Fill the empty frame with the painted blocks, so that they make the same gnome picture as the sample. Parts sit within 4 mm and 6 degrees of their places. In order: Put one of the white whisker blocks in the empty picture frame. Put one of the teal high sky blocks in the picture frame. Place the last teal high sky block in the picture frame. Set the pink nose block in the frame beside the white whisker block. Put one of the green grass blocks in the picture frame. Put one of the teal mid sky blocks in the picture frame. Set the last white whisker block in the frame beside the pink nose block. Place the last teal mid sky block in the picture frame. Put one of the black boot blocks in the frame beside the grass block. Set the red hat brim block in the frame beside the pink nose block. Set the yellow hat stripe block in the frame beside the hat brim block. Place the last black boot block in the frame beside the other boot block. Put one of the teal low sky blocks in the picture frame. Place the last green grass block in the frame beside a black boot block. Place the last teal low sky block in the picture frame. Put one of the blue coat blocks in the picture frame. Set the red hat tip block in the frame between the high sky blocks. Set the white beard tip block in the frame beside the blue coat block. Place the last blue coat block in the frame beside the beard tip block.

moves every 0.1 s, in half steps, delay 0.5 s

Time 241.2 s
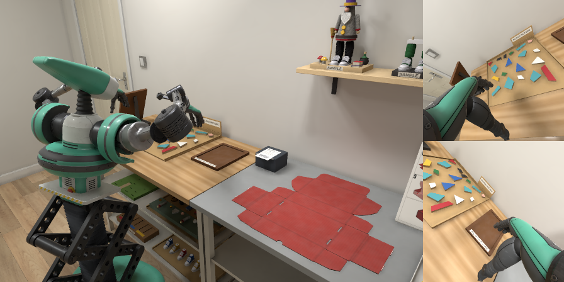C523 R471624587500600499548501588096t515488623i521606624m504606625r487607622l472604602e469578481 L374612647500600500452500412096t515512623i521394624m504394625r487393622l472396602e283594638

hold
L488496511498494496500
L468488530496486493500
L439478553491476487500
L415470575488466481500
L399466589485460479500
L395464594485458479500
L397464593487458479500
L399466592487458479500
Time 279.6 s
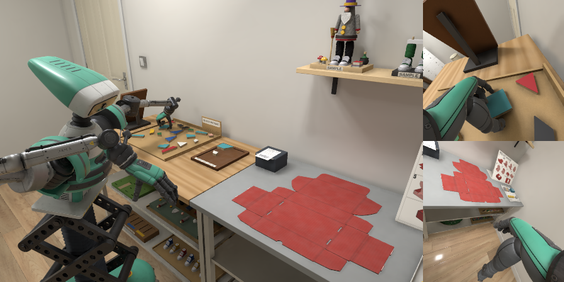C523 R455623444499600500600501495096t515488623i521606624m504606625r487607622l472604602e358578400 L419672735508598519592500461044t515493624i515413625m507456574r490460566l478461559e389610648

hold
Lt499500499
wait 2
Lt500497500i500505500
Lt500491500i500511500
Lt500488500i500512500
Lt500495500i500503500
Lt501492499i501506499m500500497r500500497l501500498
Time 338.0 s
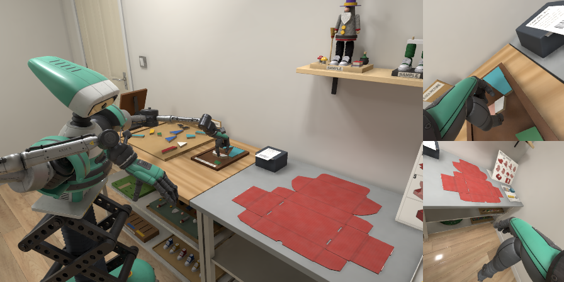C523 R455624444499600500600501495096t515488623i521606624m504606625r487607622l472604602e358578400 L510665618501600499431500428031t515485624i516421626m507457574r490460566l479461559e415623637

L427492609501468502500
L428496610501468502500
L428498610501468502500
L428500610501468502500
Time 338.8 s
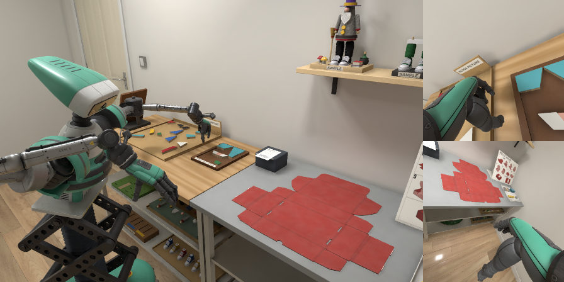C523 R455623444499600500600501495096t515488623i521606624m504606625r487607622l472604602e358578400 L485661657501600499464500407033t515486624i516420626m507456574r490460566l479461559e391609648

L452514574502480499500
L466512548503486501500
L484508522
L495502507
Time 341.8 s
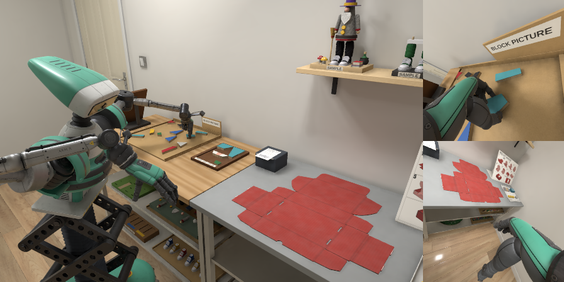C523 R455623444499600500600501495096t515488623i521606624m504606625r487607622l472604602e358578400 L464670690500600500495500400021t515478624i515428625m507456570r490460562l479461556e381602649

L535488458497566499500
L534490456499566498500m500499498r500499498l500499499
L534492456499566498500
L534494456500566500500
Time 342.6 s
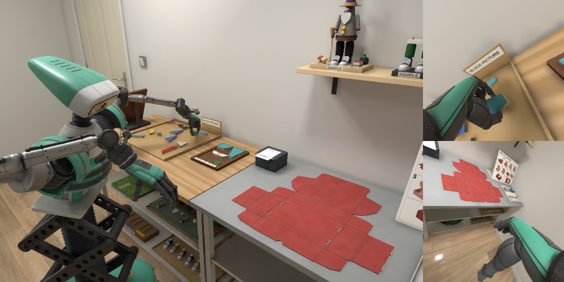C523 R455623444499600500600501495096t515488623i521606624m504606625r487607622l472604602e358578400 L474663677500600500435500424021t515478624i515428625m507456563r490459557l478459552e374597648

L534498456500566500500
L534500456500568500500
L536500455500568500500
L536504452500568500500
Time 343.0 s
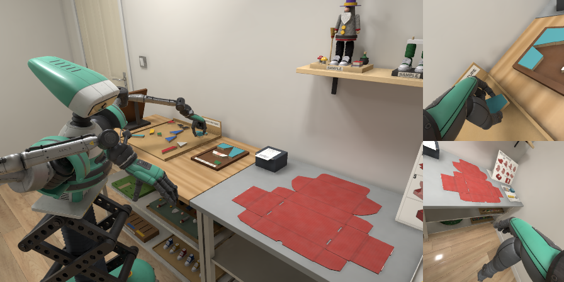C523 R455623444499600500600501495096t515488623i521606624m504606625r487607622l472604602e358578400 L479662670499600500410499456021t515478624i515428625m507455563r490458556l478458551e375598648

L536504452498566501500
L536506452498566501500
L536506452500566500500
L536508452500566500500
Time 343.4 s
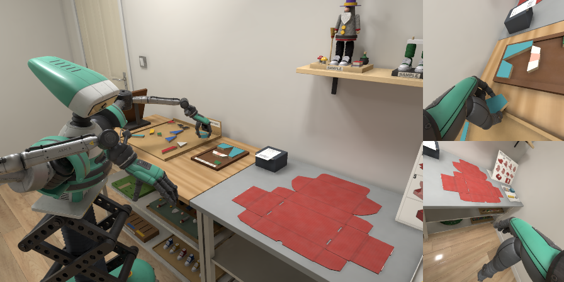C523 R455623444499600500600501495096t515488623i521606624m504606625r487607622l472604602e358578400 L487661659500600500400500507021t515478624i515428625m507455563r490457556l478458551e383604649

L533512454500564500500e583528469
L529512460500554500500
L523510470500538500500
L511508481500522500500
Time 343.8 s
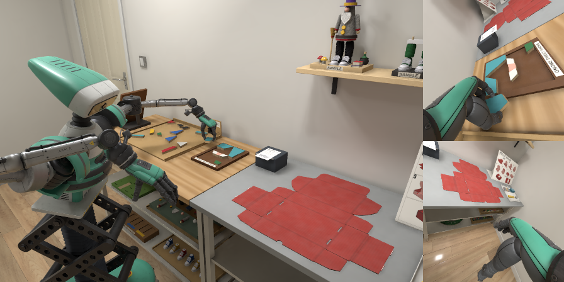C523 R455623444499600500600501495096t515488623i521606624m504606625r487607622l472604602e358578400 L494662651500600500411500546021t515478624i515428625m507455563r490457556l478458551e393610647

L504502491
hold
hold
hold
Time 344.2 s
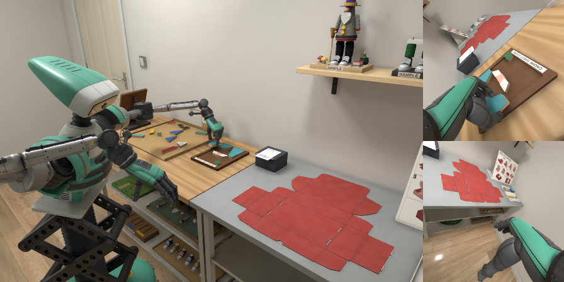C523 R455623444499600500600501495096t515488623i521606624m504606625r487607622l472604602e358578400 L501664642500600500439500579021t515478624i515428625m507455563r490457556l478458551e409616642

hold
L499504503
L499508503502500499500
L501508502
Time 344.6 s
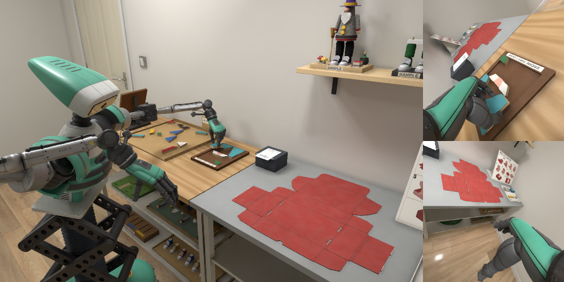C523 R455623444499600500600501495096t515488623i521606624m504606625r487607622l472604602e358578400 L503665640500600500447500585021t515478624i515428625m507455563r490457556l478458551e413618639

L500508500
L500508500
L499508498
L500506500
L500508500
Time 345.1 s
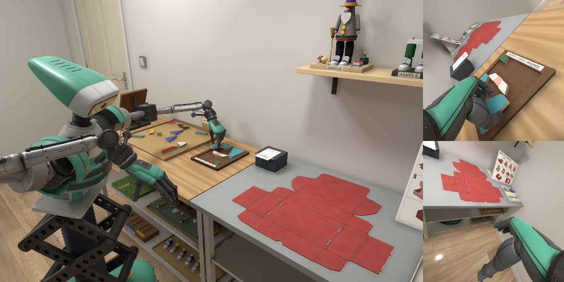C523 R455623444499600500600501495096t515488623i521606624m504606625r487607622l472604602e358578400 L503666640501600501447500585021t515478624i515428625m507455563r490457556l478458551e413618639

L500508500
L499508498
L498506501
L500504504
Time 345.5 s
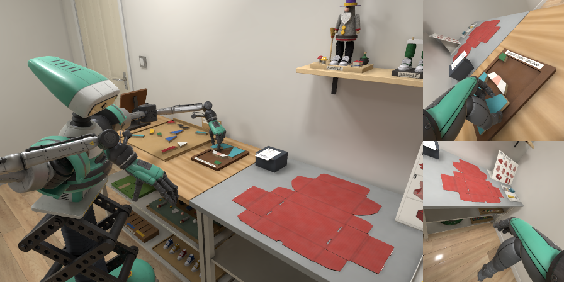C523 R455623444499600500600501495096t515488623i521606624m504606625r487607622l472604602e358578400 L503668640501600501447500585021t515478624i515428625m507455563r490457556l478458551e413619639

hold
hold
hold
L500498500t500494499i500506499
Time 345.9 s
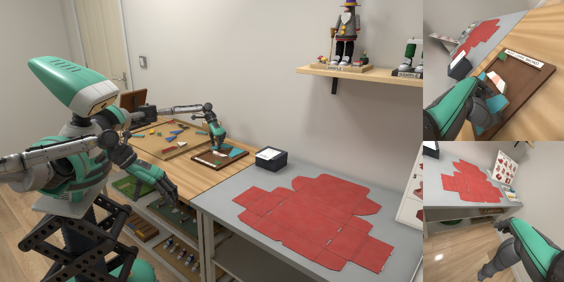C523 R455624444499600500600501495096t515488623i521606624m504606625r487607622l472604602e358578400 L503669640501600501447500585021t515478624i515428625m507455563r490457556l478458551e413619639

Lt500499500i500501500
L500498500t500501500i500499500
Lt500502500i500499500
Lt500502500i500498500
Lt500502500i500498500
Lt500502500
Lt500502500m500501504r500501504l500502503
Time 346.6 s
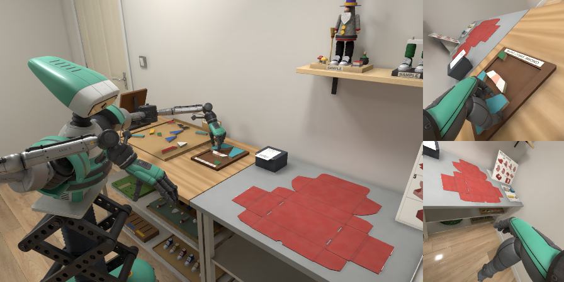C523 R455623444499600500600501495096t515488623i521606624m504606625r487607622l472604602e358578400 L503670640501600501447500585022t515478624i515427625m507455563r490457556l478458551e413619639

Lt500502500m500502507l500501503
Lm500502507r500502507l501502506
Lm499500506l501500503
Lm499499504r500499503l500500503
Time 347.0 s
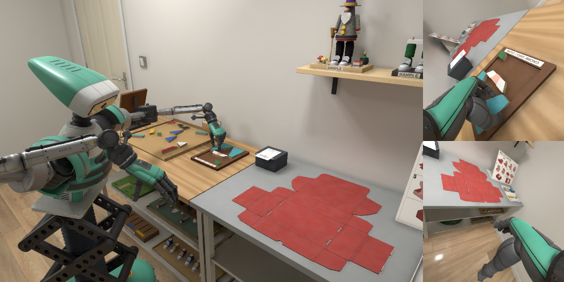C523 R455623444499600500600501495096t515488623i521606624m504606625r487607622l472604602e358578400 L503670640501600501447500585025t515480624i515425625m507455563r490457556l478458551e414619639

Lm500499503r500500502l500500502
L500496500t500498500i500502500r500501503l501501503
L500480500t500497500i500504500m500500501r500501502l501501502
L498460501500498500500t500499500i500502500m500500501
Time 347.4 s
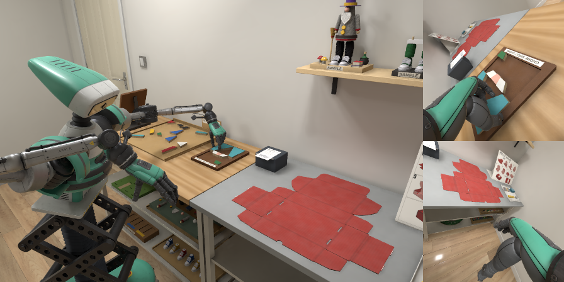C523 R455623444499600500600501495096t515488623i521606624m504606625r487607622l472604602e358578400 L503670640501600501447500585027t515482624i515424625m507458570r490459562l478460556e414619639

L494462510500488500500t500497500i500503500
L487474522500474500500t500499500i499500500
L478486540498458501500i499500500
L469486554496444502500i500499500
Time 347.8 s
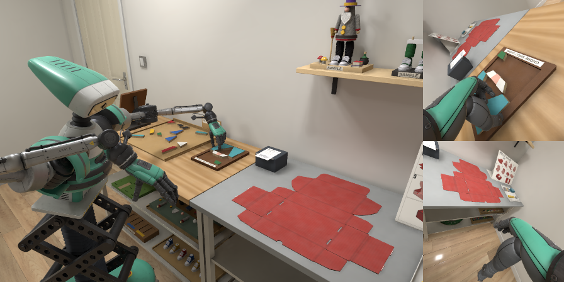C523 R455623444499600500600501495096t515488623i521606624m504606625r487607622l472604602e358578400 L503669640501600501447500585027t515482624i515424625m506457573r490459565l478460558e414619639

L465490560496436502500
L464490561496434502500
L465492563496434502500
L465492563496434502500
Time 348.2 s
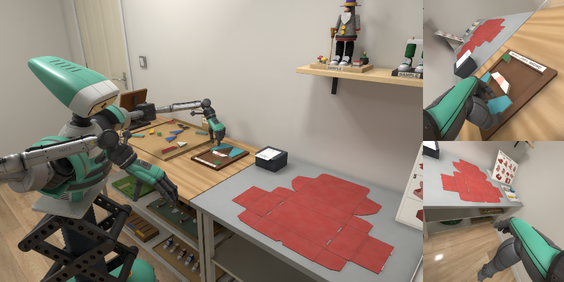C523 R455624444499600500600501495096t515488623i521606624m504606625r487607622l472604602e358578400 L501663643500600501437500578023t515479624i515427625m506457574r490460566l479461559e407616642

L465494563496434500500
L464496561497436499500
L462498562497436499500
L462496562497434499500e458476501
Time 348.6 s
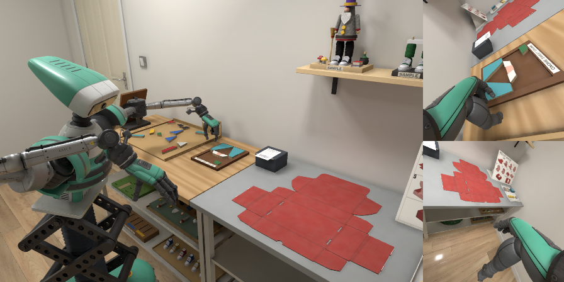C523 R455623444499600500600501495096t515488623i521606624m504606625r487607622l472604602e358578400 L494661655499600498410500543023t515479624i515426626m506457574r490460566l479461559e393610647

L463498564495434498500
L465498563496434497500
L462500562496434497500
L462498562496434497500
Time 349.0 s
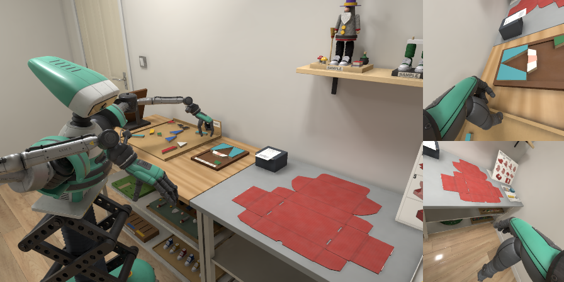C523 R455623444499600500600501495096t515488623i521606624m504606625r487607622l472604602e358578400 L488660666500600495400500505023t515480624i515426626m506457574r490460566l479461559e385605649

L462498562496434497500
L462500562498434496500
L462502562498434496500
L463502564500434496500
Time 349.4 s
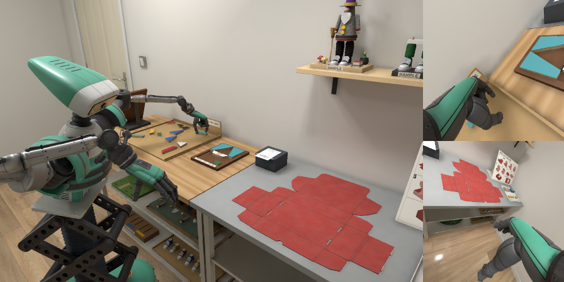C523 R455623444499600500600501495096t515488623i521606624m504606625r487607622l472604602e358578400 L480660680504600492411500455023t515480624i515426626m506457574r490460566l479461559e376599648

L462504562500434496500
L462504562499434494500
L460506563499434494500
L460506563500434496500
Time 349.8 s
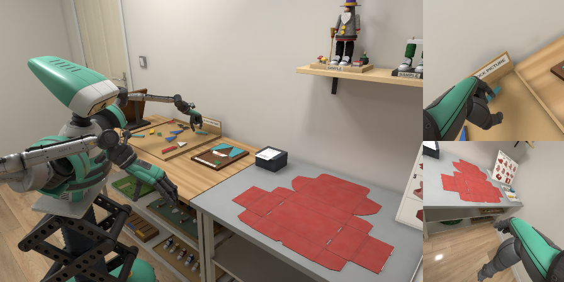C523 R455624444499600500600501495096t515488623i521606624m504606625r487607622l472604602e358578400 L473660691509599492435500424023t515480624i515426626m506457574r490460566l479461559e374597648

L460508563501434497500
L463510564503434496500
L462512562503436496500
L465512558503442496500
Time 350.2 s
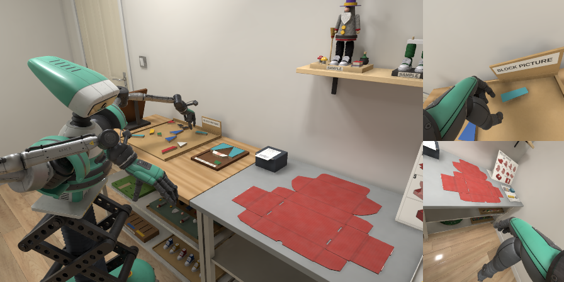C523 R455623444499600500600501495096t515488623i521606624m504606625r487607622l472604602e358578400 L465661706516599497481500402023t515480624i515426626m506457574r490460566l479461559e377598648

L472510546503456496500
L481508530502470499500
L491504513502484499500
hold
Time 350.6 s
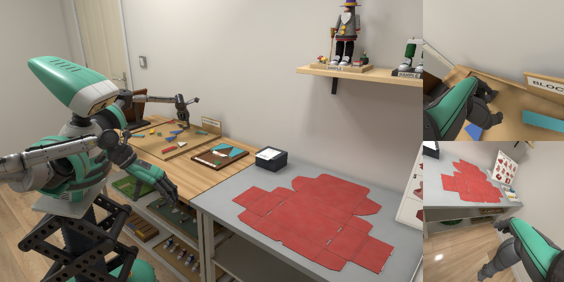C523 R455623444499600500600501495096t515488623i521606624m504606625r487607622l472604602e358578400 L457663719519598505527500404023t515480624i515426626m506457574r490460566l479461559e384604649

L498500501
hold
hold
L503512501499500503500
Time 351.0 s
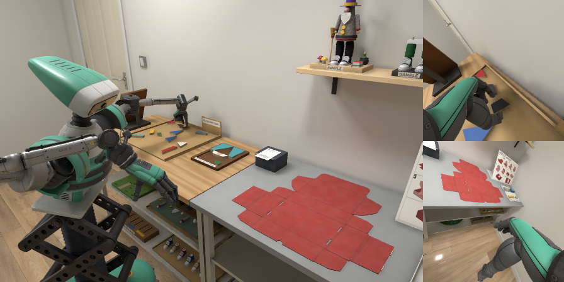C523 R455623444499600500600501495096t515488623i521606624m504606625r487607622l472604602e358578400 L453665727518598511552500414023t515480624i515426626m506457574r490460566l479461559e389609648

L503526501
L504530500
L500524500
L500516500
hold
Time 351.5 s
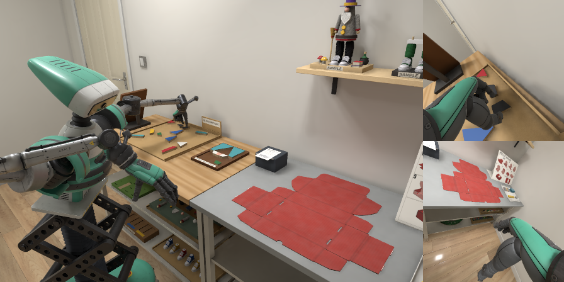C523 R455623444499600500600501495096t515488623i521606624m504606625r487607622l472604602e358578400 L452665728518598512554500416023t515480624i515426626m506457574r490460566l479461559e391610648

L500502500
hold
hold
Lt500495500i500506500
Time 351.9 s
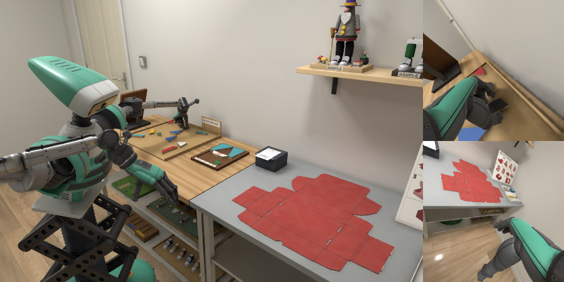C523 R455624444499600500600501495096t515488623i521606624m504606625r487607622l472604602e358578400 L453671728517598511554500416023t515480624i515426626m506457574r490460566l479461559e392612647

Lt499490500i500512500
Lt499489500i500512500
Lt500497500i500504499
Lt501493498i501507497m500500497r500500498l500500498
Lt501489497i502511496r500500497
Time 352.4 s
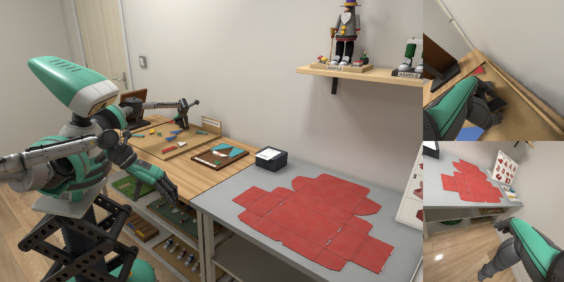C523 R455623444499600500600501495096t515488623i521606624m504606625r487607622l472604602e358578400 L453671728517598511554500416023t515479624i515426626m506457574r490460566l479461559e393612647

L500490500t501489497i502510497m500500497l501500497
L500474500t501489497m500500497r500500497
L507464483500506500500m500500497r500500497l501499498
L518470451500518500500i501510497m500500497l500500498
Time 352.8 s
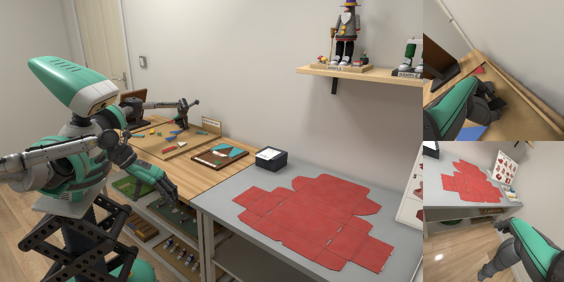C523 R455623444499600500600501495096t515488623i521606624m504606625r487607622l472604602e358578400 L453671728517598511554500416012t515473625i515434626m506457574r490460566l479461559e393612647

L528476418500528500500m500500497r500500497l500500498
L535482392497536499500
L542486380497540499500m500500497r500499497l500499498e451462500
L544490375498540501500e463472498
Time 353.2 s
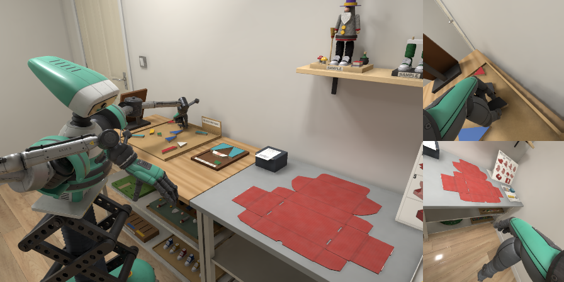C523 R455623444499600500600501495096t515488623i521606624m504606625r487607622l472604602e358578400 L453667727517598511553500415011t515472624i516435625m507456570r490460562l479460556e391610648

L546490374498540501500m500500497r500499498l500499498
L544492375497540499500
L544494375497542499500
L544494375497542499500m500499499r500499499l500499499
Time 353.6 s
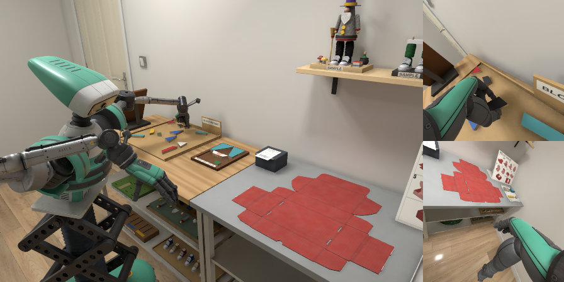C523 R455623444499600500600501495096t515488623i521606624m504606625r487607622l472604602e358578400 L459664711519598508536501407011t515472624i515435625m507456567r490460559l479460554e383603649

L547494375498540501500
L547498375497540499500
L544500375497540499500r499498499
L542500375498540501500
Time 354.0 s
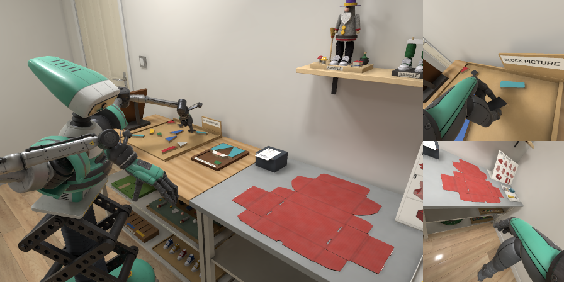C523 R455623444499600500600501495096t515488623i521606624m504606625r487607622l472604602e358578400 L468662682520598502505501400011t515472624i515435625m507456563r490459557l478459551e376597648

L544500375498538501500
L545504376498538501500
L545506376497538499500
L545508376497538499500
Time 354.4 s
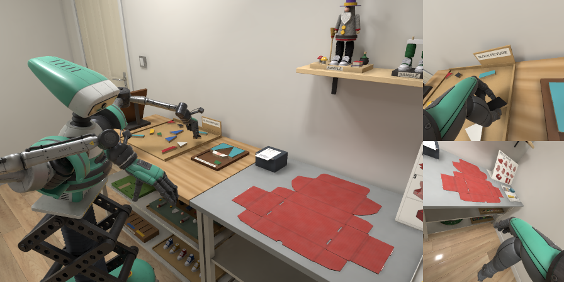C523 R455624444499600500600501495096t515488623i521606624m504606625r487607622l472604602e358578400 L476661660520598496481500402011t515472624i515435625m507455563r490458556l478458551e378598648

L543508377499538498500
L540512383500534500500
L533512402500528500500
L524510432498520501500e541530484
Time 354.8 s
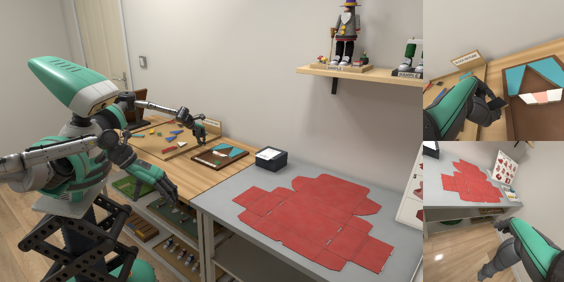C523 R455623444499600500600501495096t515488623i521606624m504606625r487607622l472604602e358578400 L484662635517598491455500411011t515472624i515435625m507455563r489457555l478458551e385604649

L512506462e522512491
L506502486499504498500e508500498
L501500497
hold
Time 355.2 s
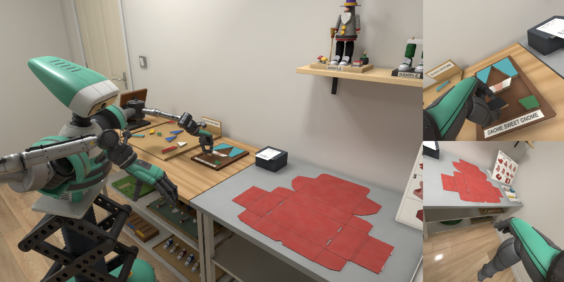C523 R455623444499600500600501495096t515488623i521606624m504606625r487607622l472604602e358578400 L493664610515598487435500424011t515472624i515435625m507455563r489457555l478458551e396615646

hold
hold
L497504504498500501500
L497508508497500499500
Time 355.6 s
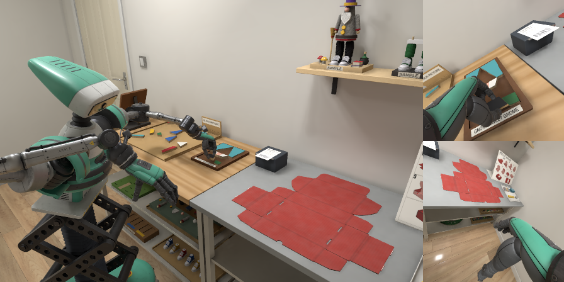C523 R455624444499600500600501495096t515488623i521606624m504606625r487607622l472604602e358578400 L495665603514598485429500429011t515472624i515435625m507455563r489457555l478458551e402619644

L497510508
L499510503
L500510500
L499510498
L499508498
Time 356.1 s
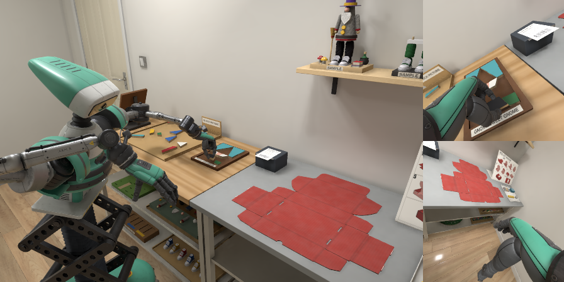C523 R455623444499600500600501495096t515488623i521606624m504606625r487607622l472604602e358578400 L495665604514598485430499429011t515472624i515435625m507455563r489457555l478458551e401618645

L500508500
L500508500
L500508500
L501506497
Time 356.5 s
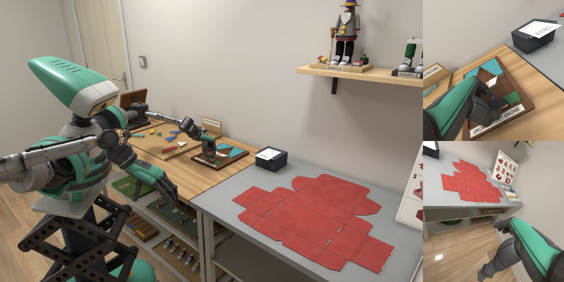C523 R455623444499600500600501495096t515488623i521606624m504606625r487607622l472604602e358578400 L495667604514598484429499429011t515472624i515435625m507455563r489457555l478458551e401618645

L504502496
L504500496
hold
hold
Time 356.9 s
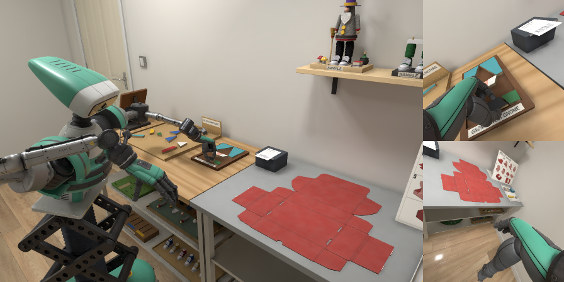C523 R455623444499600500600501495096t515488623i521606624m504606625r487607622l472604602e358578400 L495669604514598484430499429011t515472624i515435625m507455563r489457555l478458551e401619645

hold
Lt501493499i501506499
Lt500499500i500501500
Lt500501500i500499500
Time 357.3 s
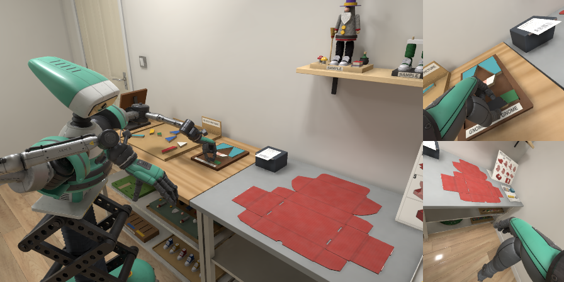C523 R455623444499600500600501495096t515488623i521606624m504606625r487607622l472604602e358578400 L496670604514598484430499429011t515472624i515435625m507455563r489457555l478458551e402620644

Lt500502500i500499500
Lt500502500i500498500
Lt500502500
L499498498
Lt500502500i500499500m500501505r500502504l501502504
Li500498500m500502507l500501503
Lm500501509r500502507l501502506
Lr500501504l500501503
